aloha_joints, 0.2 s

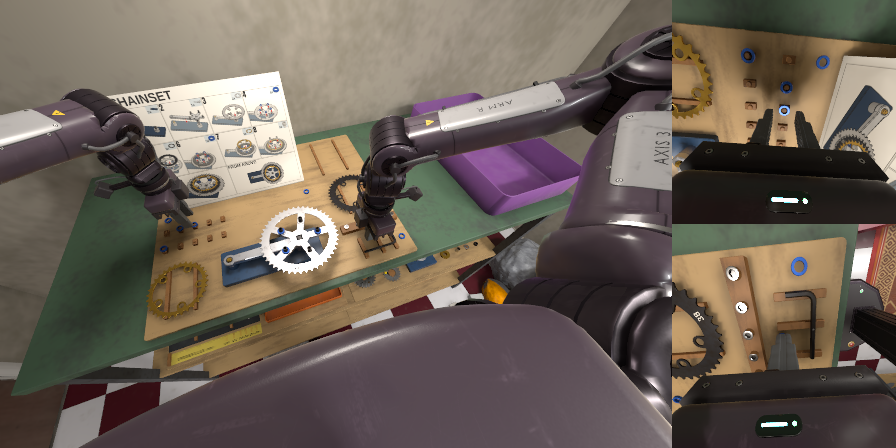R joints 117 50 -127 124 -67 4 -111, 389 -212 876, 1 0 -100, -100 0 -1, 0. L joints 108 30 -123 74 -72 22 43, 584 235 904, 0 0 -100, 100 0 0, 31. Torso joints 688. Base. Camera 123 -23 1387, 53 -19 -83, -33 -94 0
[1.887, 0.523, -2.143, 1.288, -1.250, 0.376, 0.745, 0.28, 2.034, 0.880, -2.222, 2.169, -1.173, 0.074, -1.932, 0.00, 0.688, 0.000, 0.000, 0.000]

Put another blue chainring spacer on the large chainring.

[1.888, 0.524, -2.143, 1.289, -1.250, 0.376, 0.745, 0.28, 2.036, 0.881, -2.221, 2.174, -1.178, 0.079, -1.925, 0.00, 0.687, 0.000, 0.000, 0.000]
